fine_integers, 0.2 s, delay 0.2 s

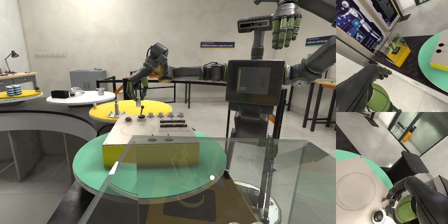R 578 -417 291, -1 -1 -100, 77 -64 0, 14, tips 15 32 124, 24 60 124, 6 61 125, -10 43 56, -22 42 51. L 477 95 503, 0 0 -100, -100 0 0, 96, tips 15 12 123, 21 -106 124, 4 -106 125, -13 -107 122, -28 -104 102. Base. Camera 1272 104 464, -85 -46 -27, -47 88 0
57818,-41715,29055,28435,13276,-121,1399,1511,3173,12379,2406,5995,12445,579,6148,12543,-973,4270,5607,-2173,4150,5064,47714,9527,50289,22220,-22200,-43,9600,1505,1199,12309,2109,-10564,12424,399,-10618,12530,-1253,-10691,12154,-2814,-10436,10222,0,0,0

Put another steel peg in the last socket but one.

64815,-34084,27278,28143,13819,-40,0,1612,4389,12007,2325,5583,12348,563,5255,12153,-984,4292,5602,-2138,4152,5054,47715,9510,50276,22221,-22205,-17,9600,1505,1199,12309,2108,-10564,12424,399,-10618,12530,-1253,-10691,12154,-2814,-10436,10222,-14,-10,0
